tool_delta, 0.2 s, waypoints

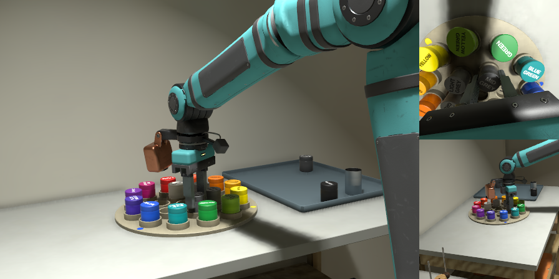R -45 317 1043, 0 100 0, -51 0 -86, 40. Camera 362, -1 17 99, 100 5 0

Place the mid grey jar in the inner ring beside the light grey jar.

R500500505500500500494
